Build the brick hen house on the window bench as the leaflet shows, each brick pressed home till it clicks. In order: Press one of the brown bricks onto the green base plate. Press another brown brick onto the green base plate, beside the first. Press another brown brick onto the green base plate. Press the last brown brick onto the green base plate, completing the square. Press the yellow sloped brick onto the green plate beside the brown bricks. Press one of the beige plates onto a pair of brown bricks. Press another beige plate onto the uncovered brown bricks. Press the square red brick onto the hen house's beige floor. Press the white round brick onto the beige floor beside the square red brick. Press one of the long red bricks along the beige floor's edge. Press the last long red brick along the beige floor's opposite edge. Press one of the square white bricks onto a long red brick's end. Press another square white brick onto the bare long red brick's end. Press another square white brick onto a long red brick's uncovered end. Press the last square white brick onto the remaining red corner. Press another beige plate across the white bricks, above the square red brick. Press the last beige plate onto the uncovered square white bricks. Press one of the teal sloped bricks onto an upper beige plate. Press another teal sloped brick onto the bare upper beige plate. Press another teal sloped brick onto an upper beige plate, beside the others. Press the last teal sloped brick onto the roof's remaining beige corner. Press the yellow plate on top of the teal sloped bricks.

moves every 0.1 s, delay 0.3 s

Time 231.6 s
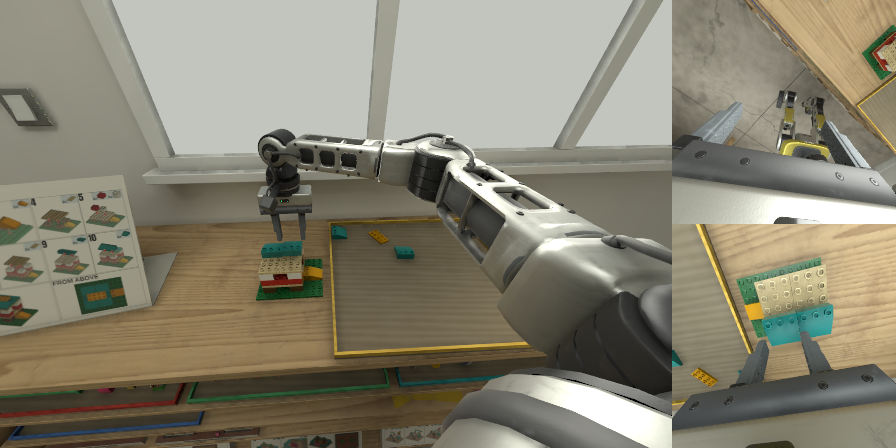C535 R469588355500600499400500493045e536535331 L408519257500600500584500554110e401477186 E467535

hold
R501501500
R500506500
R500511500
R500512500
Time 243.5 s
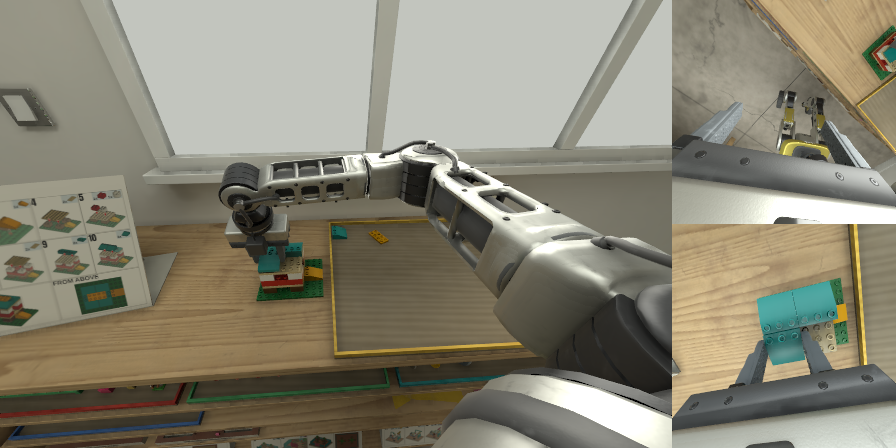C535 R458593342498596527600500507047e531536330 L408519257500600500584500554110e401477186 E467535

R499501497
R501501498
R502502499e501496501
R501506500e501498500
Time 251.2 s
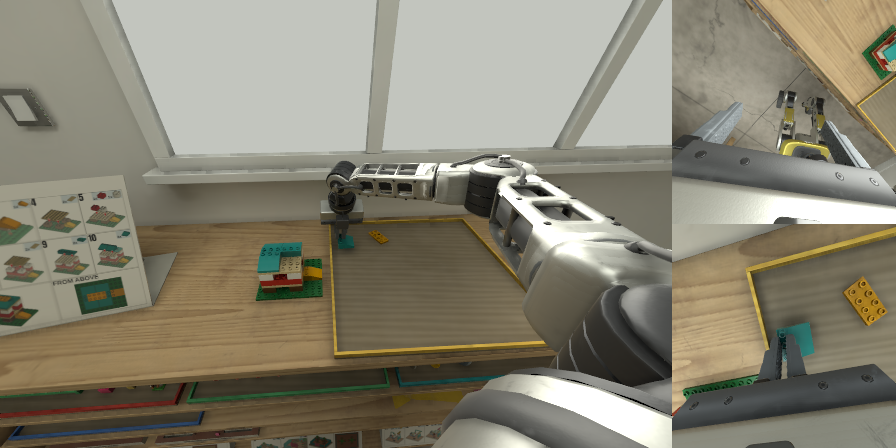C535 R499607379499597526600500505008e560542328 L408519257500600500584500554110e401477186 E467535

hold
R500500500500500500515
R500500500500500500512
hold
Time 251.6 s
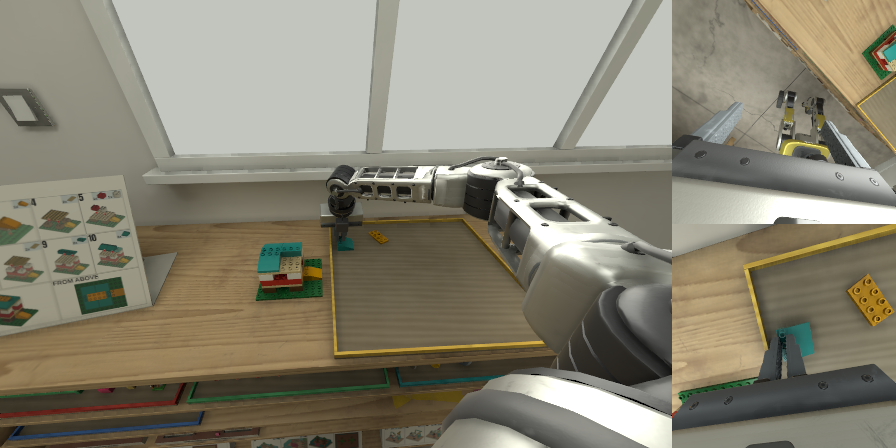C535 R499608379499597526600500505008e560542328 L408519257500600500584500554110e401477186 E467535

hold
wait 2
R500491500
R500483500500501500500
R501481499499507500500
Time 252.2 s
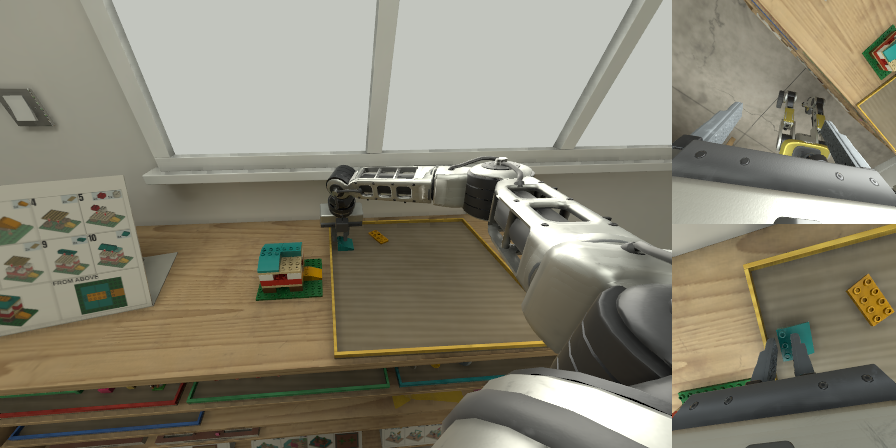C535 R499608379499597526600500505020e560542328 L408519257500600500584500554110e401477186 E467535

R501485499497515500538
R501490500496523501500e490493503
R501494499495528501500
R501496499495531501500
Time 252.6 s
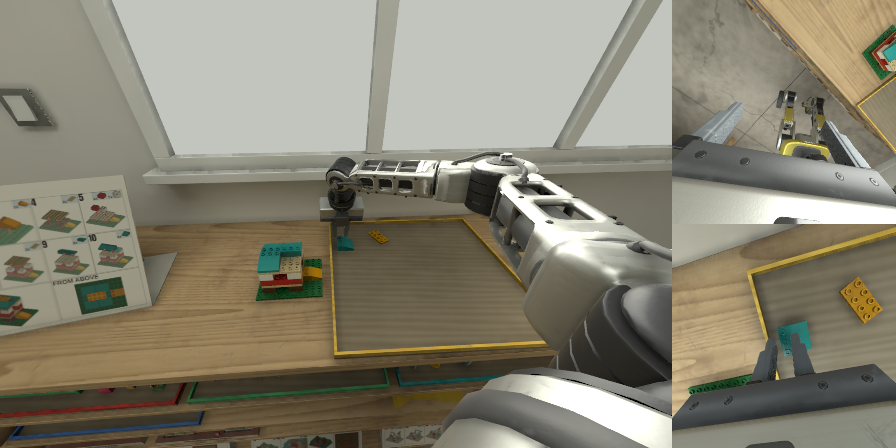C535 R500602379501597525600500498020e559540328 L408519257500600500584500554110e401477186 E467535

R501498498495531502500
R500501498496531503500
R500504499496531503500
R500505499496531503500
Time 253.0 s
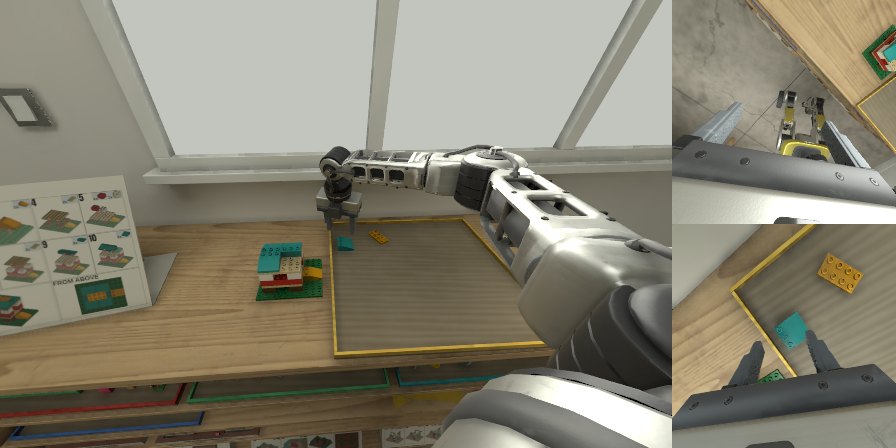C535 R500599379508598516590500456058e554538329 L408519257500600500584500554110e401477186 E467535

R500504499496531504500
R499504499497531505500
R499505499498531504500
R499505499499527504500
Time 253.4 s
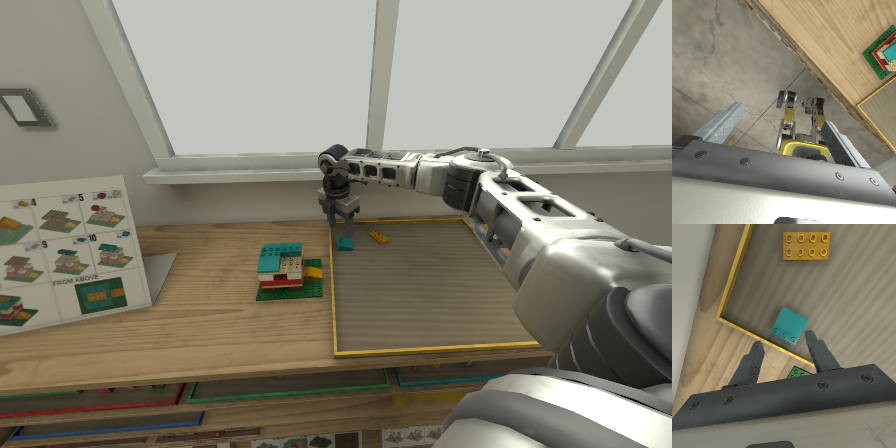C535 R500601378508600506560500420058e551540330 L408519257500600500584500554110e401477186 E467535

R499504499499523504500
R500503500500517503500
R500502500500512502500
R500501500500506501500
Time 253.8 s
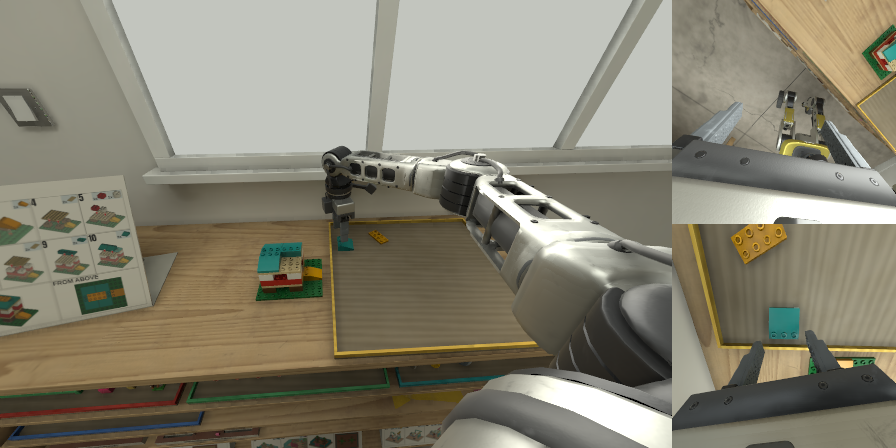C535 R500603378503600501521500402058e552542329 L408519257500600500584500554110e401477186 E467535

hold
hold
hold
hold
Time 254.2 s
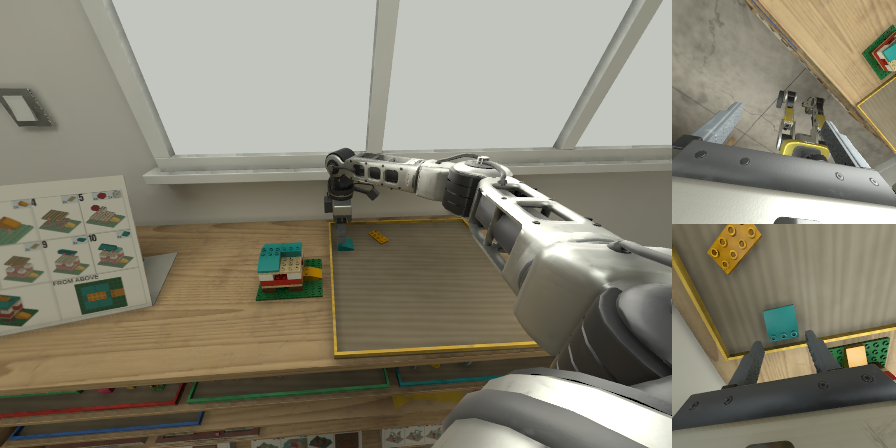C535 R500603378500600500506500400058e553542329 L408519257500600500584500554110e401477186 E467535

R500507500
R500514501
R500514501500501500500
R500509500
R499505500500500500500
hold
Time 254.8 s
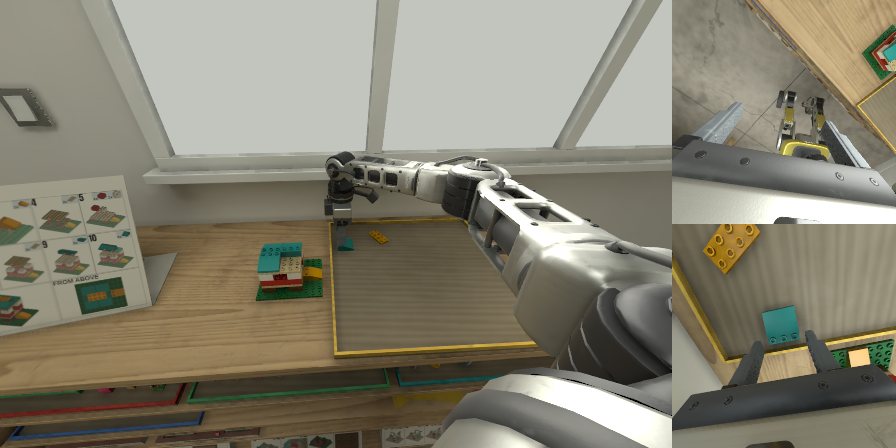C535 R500607378500600500506500400058e552544329 L408519257500600500584500554110e401477186 E467535

R500500500
R500499499500500500460
R500499500500500500460
R500500500500500500460
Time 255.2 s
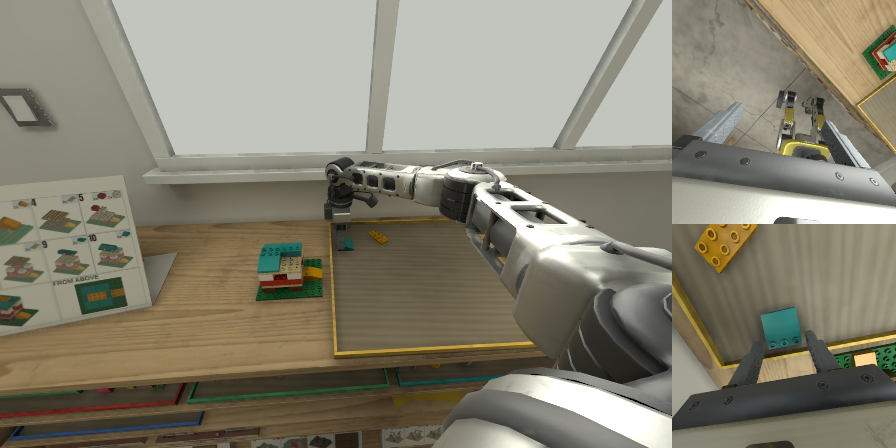C535 R499609378500600500505500400058e552545329 L408519257500600500584500554110e401477186 E467535

R500500500500500500490
R500500500500500500490
R500500500500500500490
R500500500
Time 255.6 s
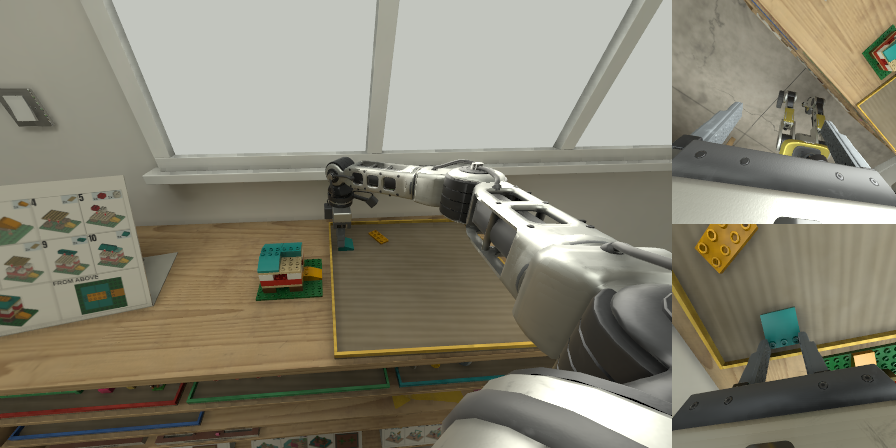C535 R499609378500600500505500400040e552544329 L408519257500600500584500554110e401477186 E467535

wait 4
R500491500
R499481499500501500500
R494473494500506500500
R489471487500513500500
R484475481500522500500
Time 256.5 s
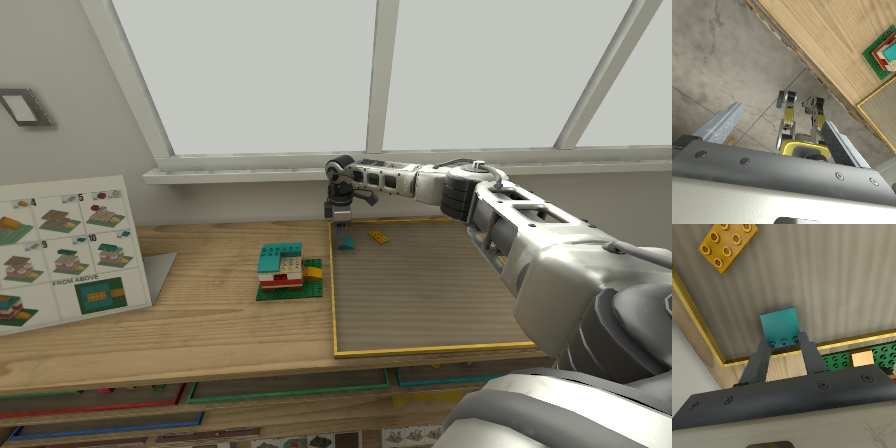C535 R499605378500600500505500400040e552543329 L408519257500600500584500554110e401477186 E467535

R480480477499529500500e497489501
R480481477499531500500
R482480480500531500500
R484479482500532500500
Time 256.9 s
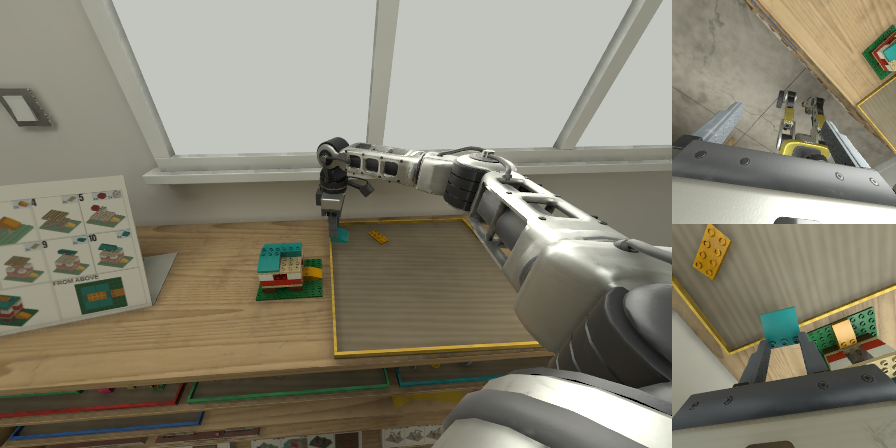C535 R492594370500600500474500403040e552538330 L408519257500600500584500554110e401477186 E467535

R486478483499532500500
R484481482500532500500
R482488479500532500500
R479493476500531500500
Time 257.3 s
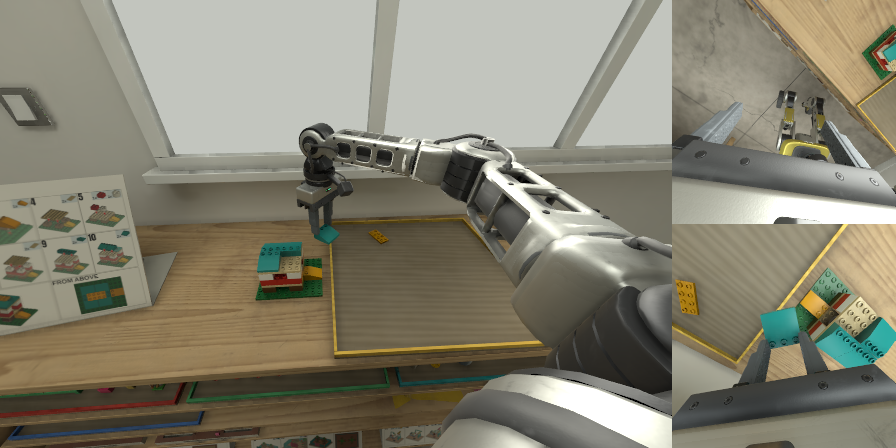C535 R485584362500600500433500426040e550534330 L408519257500600500584500554110e401477186 E467535

R478497476499530500500
R479500476499527500500
R481503478500523500500
R486506484500518500500
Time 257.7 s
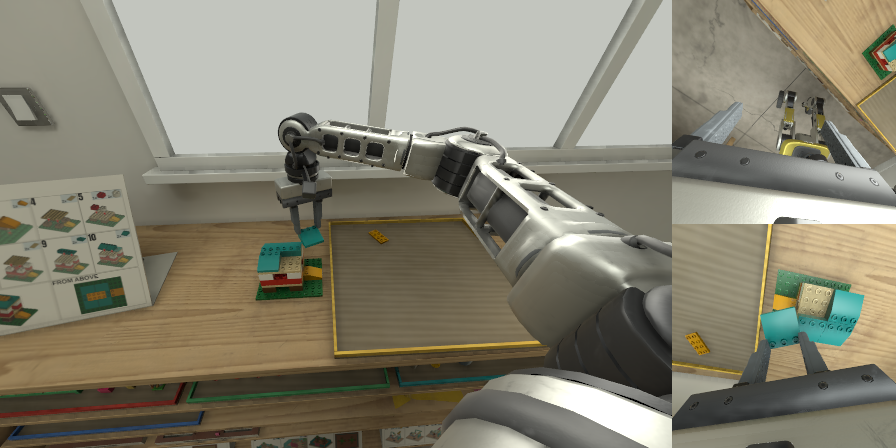C535 R477581352500600500407500464040e545533331 L408519257500600500584500554110e401477186 E467535

R491507491500512500500
R496506496500506500500
R498503497
hold
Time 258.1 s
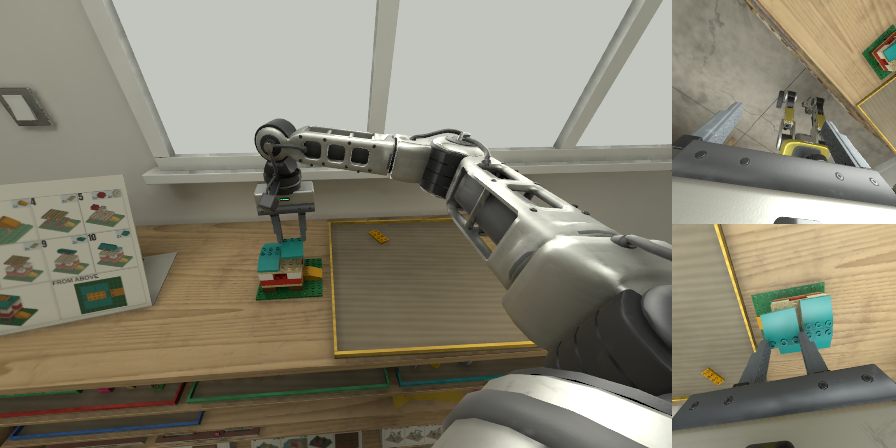C535 R470583345500600500400500491040e540534331 L408519257500600500584500554110e401477186 E467535

hold
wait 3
R500503501500501500500
R499506502
R499512501
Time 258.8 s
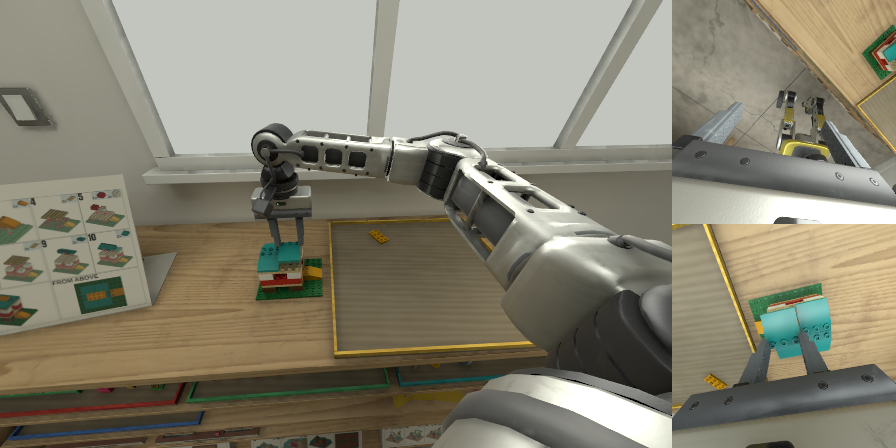C535 R470583344500600500400500493040e540534331 L408519257500600500584500554110e401477186 E467535

R500515500
R500511500
R500505500
R499503501
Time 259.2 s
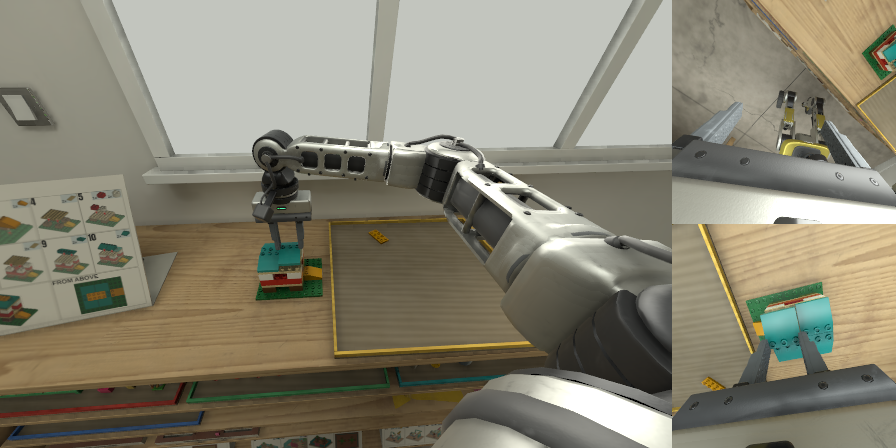C535 R469588345500600500400500493040e540536331 L408519257500600500584500554110e401477186 E467535

R499502501
R500501502
hold
R499501501
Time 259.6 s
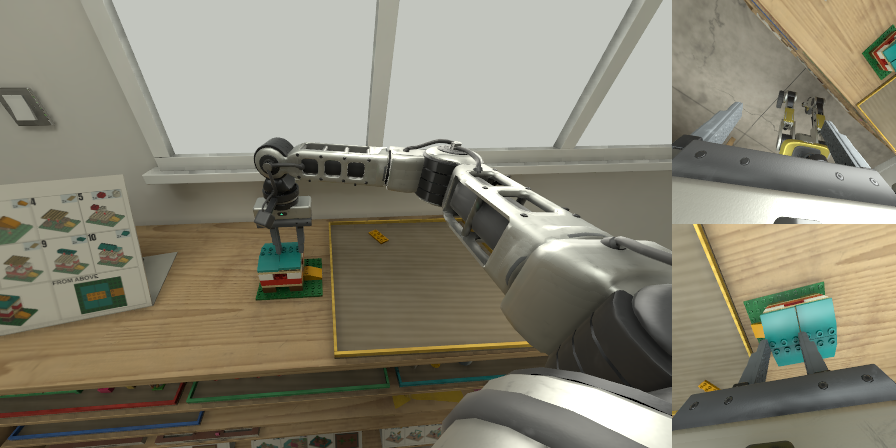C535 R469590345500600500400500493040e540537331 L408519257500600500584500554110e401477186 E467535

R498501500
R498501499
R499500498
R501500498
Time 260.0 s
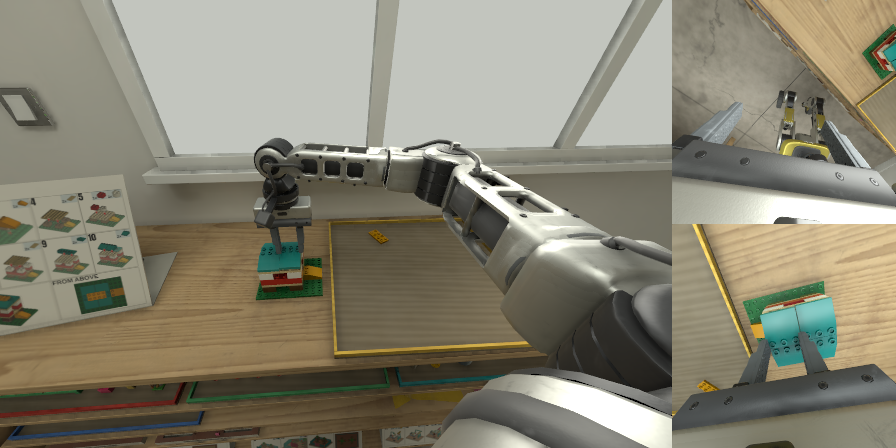C535 R469590345500600500400500493040e539537331 L408519257500600500584500554110e401477186 E467535

R503500499
R502501501
R500501502
R499503501
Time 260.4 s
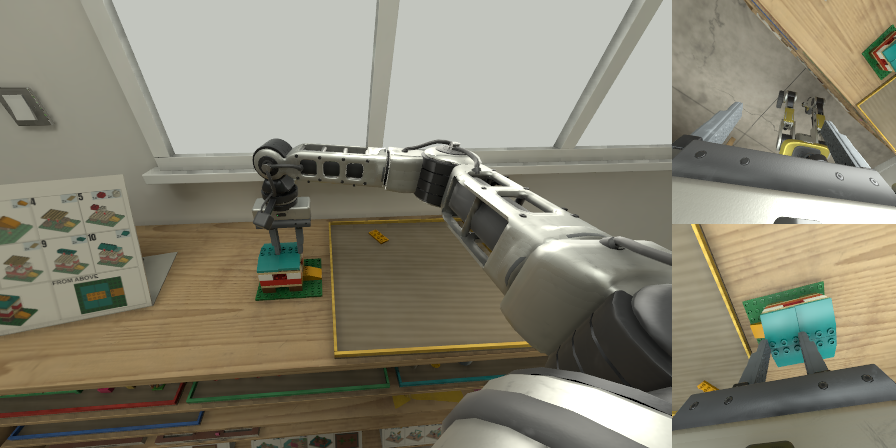C535 R469590345500600500400500493040e540537331 L408519257500600500584500554110e401477186 E467535

R499504500
hold
hold
R499502500
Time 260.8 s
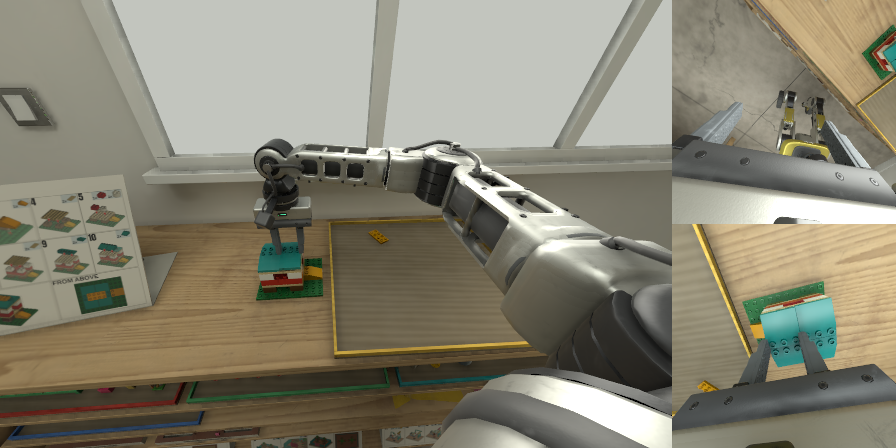C535 R469590345500600500400500493040e539537331 L408519257500600500584500554110e401477187 E467535

R499500500500501501514
R499500500500501501505
R500500500500500500500
hold
R500499500
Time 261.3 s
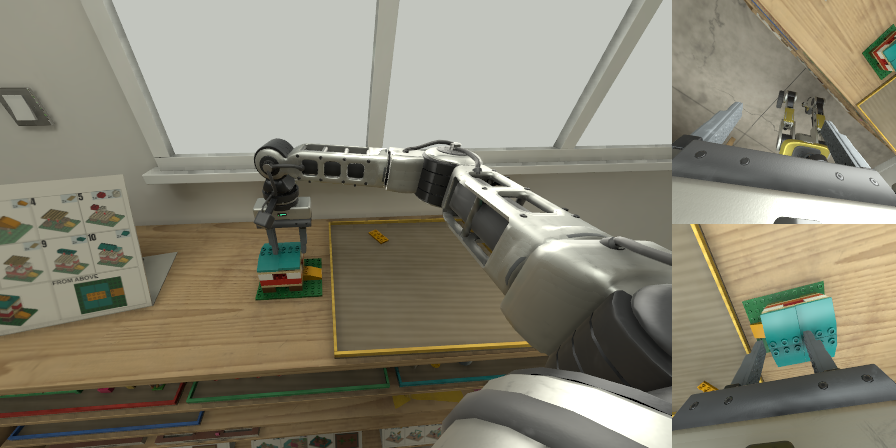C535 R469590345499600500400499494045e540537331 L408519257500600500584500554110e401477186 E467535

R500496500
R500492499
R501494494
R502498488500499500500
R502500485
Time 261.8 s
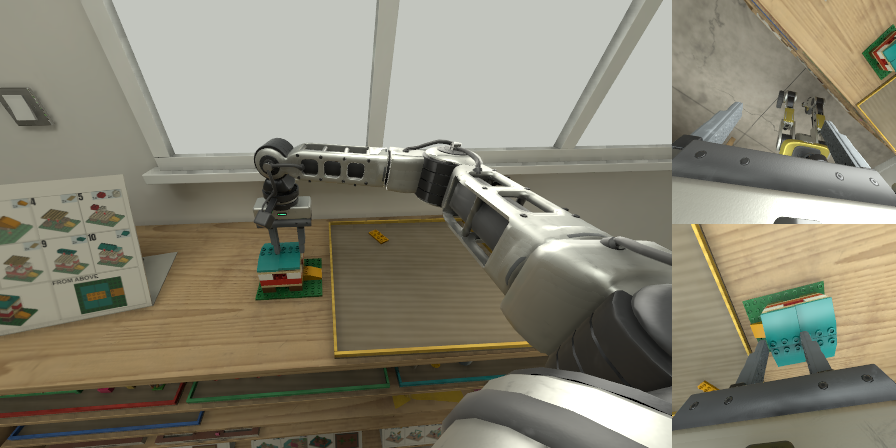C535 R469589345500600500400500494045e540536331 L408519257500600500584500554110e401477186 E467535

R502500487
R501500492
hold
hold
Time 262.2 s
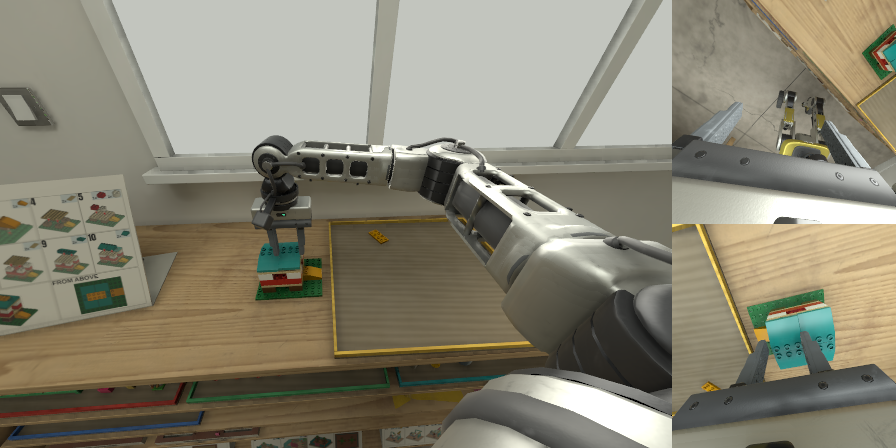C535 R470588340500600500400500493045e541536331 L408519257500600500584500554110e401477186 E467535

R500500500500500500479
hold
hold
hold
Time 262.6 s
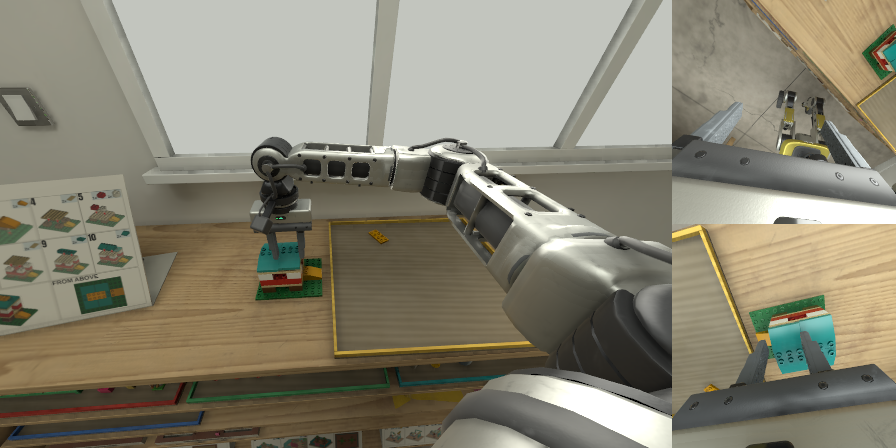C535 R470588339500600500400500493045e541536331 L408519257500600500584500554110e401477186 E467535

R500501500
R500506500
R500511500
R500512500
R500510500
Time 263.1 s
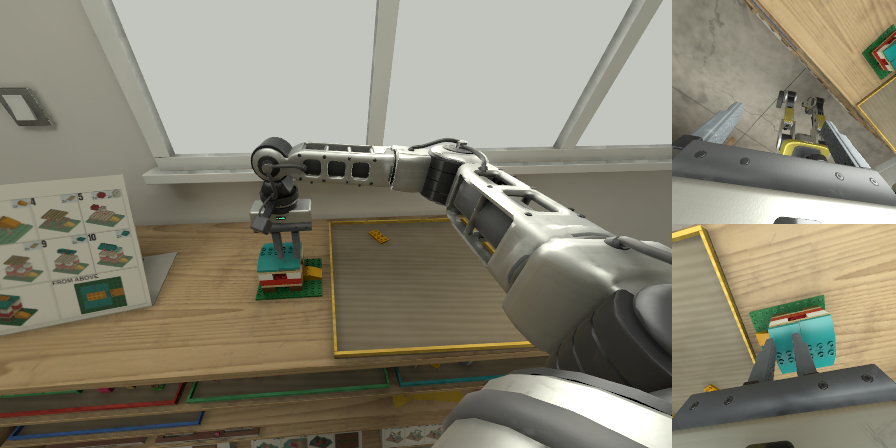C535 R470588339500600500400500493024e542537331 L408519257500600500584500554110e401477186 E467535

R500510500
R500513500
R500517500
R500519500
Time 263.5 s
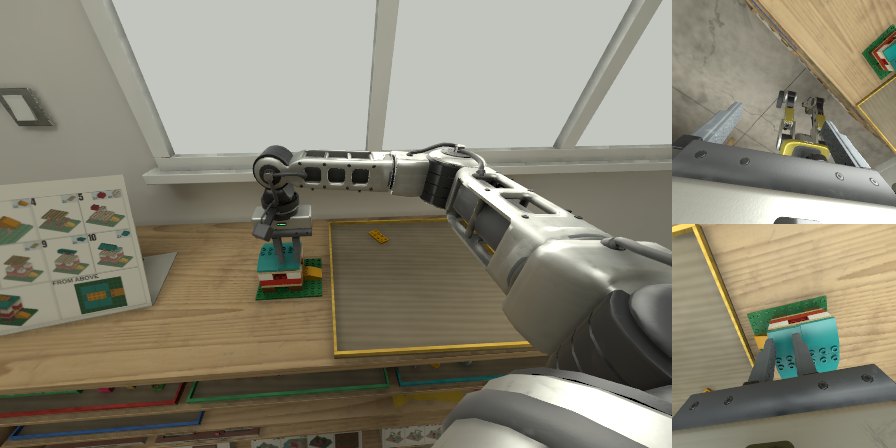C535 R470591339499600501400499493024e541538331 L408519257500600500584500554110e401477187 E467535

hold
R500516500
R500509500
R500501500
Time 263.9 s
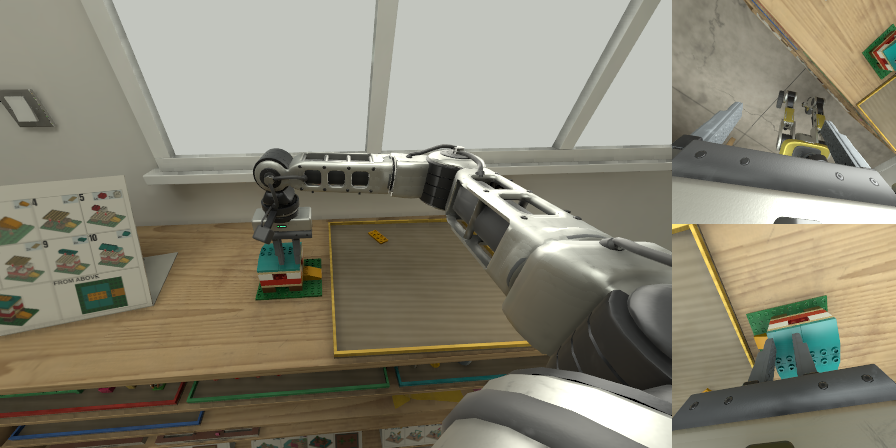C535 R469592340499600502400500493024e541539331 L408519257500600500584500554110e401477187 E467535

R500494500
R500489500
R500491500
R500497500
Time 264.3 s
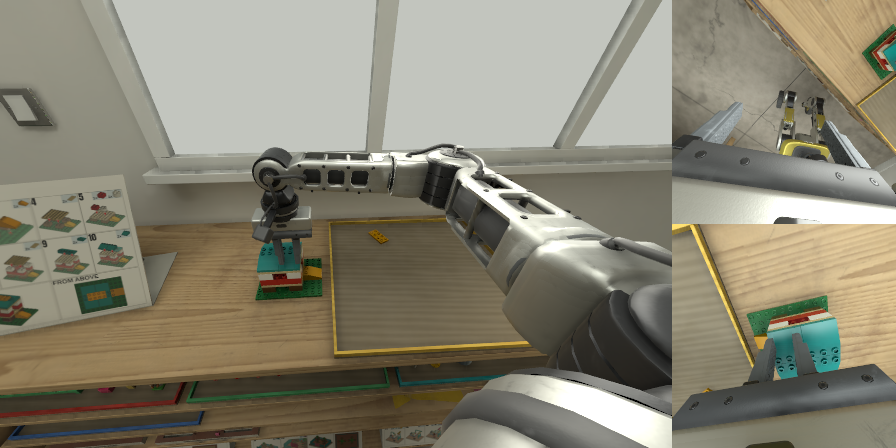C535 R470592339500600500400500493024e541538331 L408519257500600500584500554110e401477186 E467535

hold
hold
hold
R500492496
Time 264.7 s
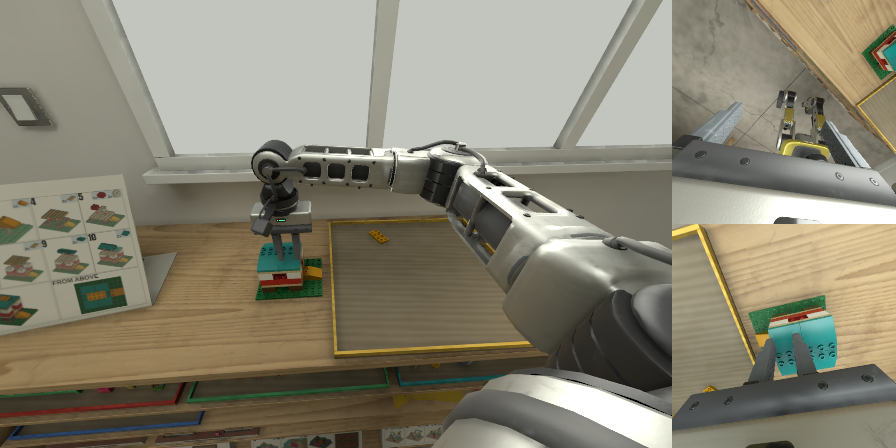C535 R470589339500600500400500493024e542537331 L408519257500600500584500554110e401477186 E467535

R503483494500499500500
R512478499500494500500e509488500
R521478507500487500540e518488499
R529487519500479500540e524493498
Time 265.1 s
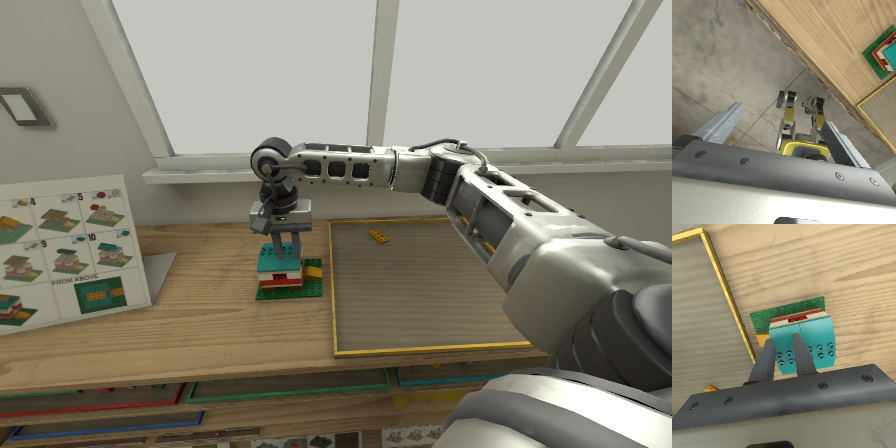C535 R470585337500600500400500493024e542536331 L408519257500600500584500554110e401477186 E467535

R534498529500472499539
R533506531500468500500
R530511528500468500500
R527515525500468500500
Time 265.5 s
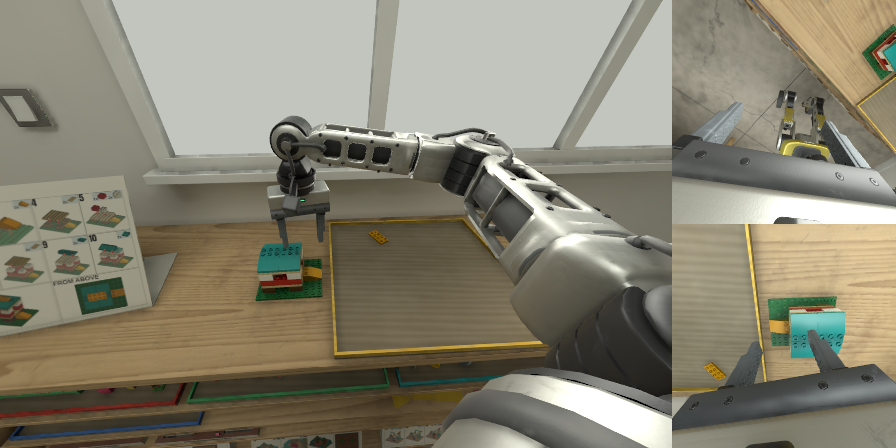C535 R482580345500600500407500464074e552533330 L408519257500600500584500554110e401477186 E467535

R526517524500468499500
R524519522500467499500
R523520522500467500500
R523520522500468500500
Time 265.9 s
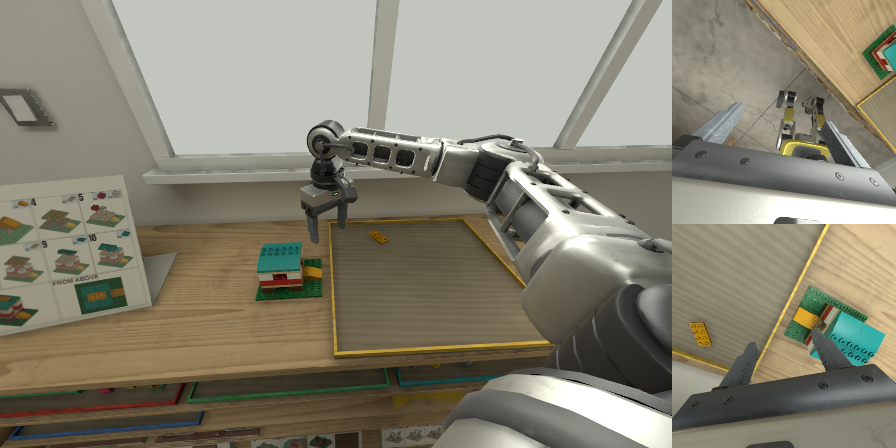C535 R494586356500600500435500424074e561536328 L408519257500600500584500554110e401477186 E467535

R523519522501468500500
R524519522501468500500
R525518524500468500500
R527518526500468500500
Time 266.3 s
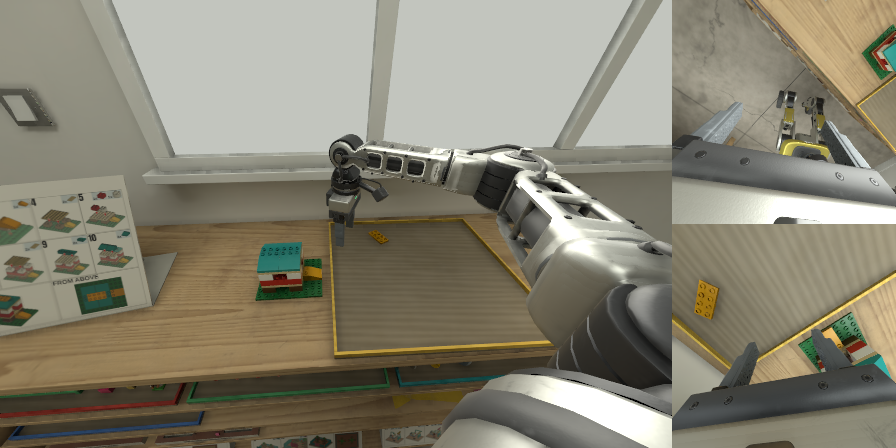C535 R505594366500600500478500402074e565539326 L408519257500600500584500554110e401477186 E467535

R529517527500468500500
R528516525500472500500
R525513523500477500500
R520510519501483500500
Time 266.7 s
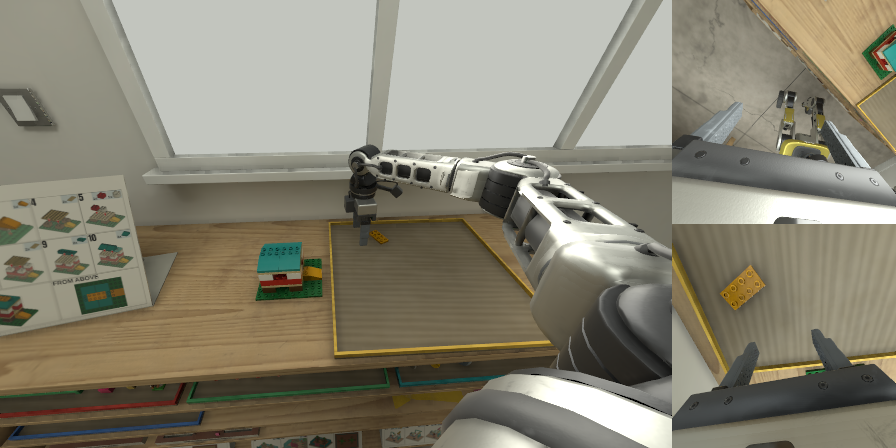C535 R517602377500600500525500403074e567541326 L408519257500600500584500554110e401477186 E467535

R514507514501489500500
R507504507500494500500
R502501502500498500500
hold
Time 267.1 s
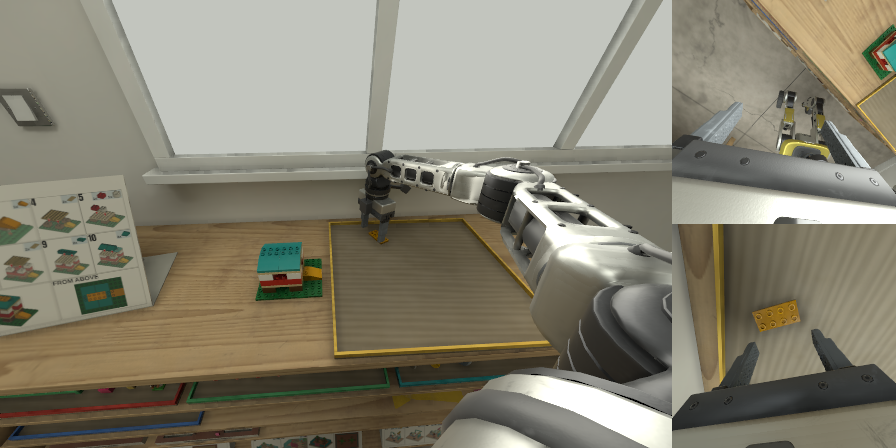C535 R526607385500600500550500413074e566543326 L408519257500600500584500554110e401477186 E467535

hold
hold
R508504505
R515507509
R512508506500501500500
